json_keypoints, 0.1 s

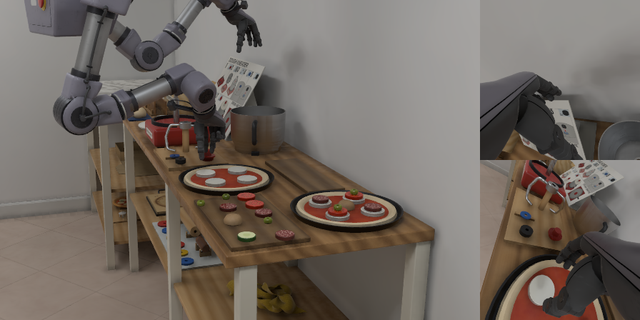R 302 -184 81, 0 0 -100, 71 70 0, 61, tips 15 9 125, 24 85 125, 5 84 125, -11 40 66, -27 37 60. L 650 113 344, 13 -2 -99, -91 -39 -11, 96, tips 15 12 123, 26 -105 124, 5 -106 125, -16 -106 122, -40 -102 103. Base. Camera -543 -1649 512, 53 81 -26, 84 -55 0
{"right": {"points": [301.5, -183.8, 201.0, 273.1, -212.2, 81.0, 330.4, -155.3, 81.1], "thumb": [14.8, 9.0, 124.6], "index": [24.0, 85.3, 125.1], "middle": [5.0, 84.3, 124.9], "ring": [-11.3, 40.2, 66.0], "little": [-27.0, 37.3, 59.6]}, "left": {"points": [634.5, 115.6, 463.4, 596.9, 90.9, 337.9, 703.0, 135.9, 350.9], "thumb": [15.0, 12.0, 123.1], "index": [25.9, -105.4, 124.4], "middle": [5.0, -106.2, 125.3], "ring": [-16.1, -106.3, 121.7], "little": [-39.7, -102.0, 103.2]}, "base": [0.0, 0.0, 0.000]}

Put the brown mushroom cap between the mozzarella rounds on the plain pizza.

{"right": {"points": [301.6, -183.9, 200.8, 273.0, -212.5, 80.7, 330.6, -155.3, 80.8], "thumb": [14.5, 9.0, 124.6], "index": [23.9, 84.7, 124.5], "middle": [5.0, 84.5, 124.9], "ring": [-11.3, 40.2, 66.1], "little": [-27.0, 37.3, 59.7]}, "left": {"points": [634.5, 115.6, 463.4, 596.9, 90.9, 337.9, 703.0, 135.8, 350.8]}, "base": [-1.7, 0.9, 0.000]}
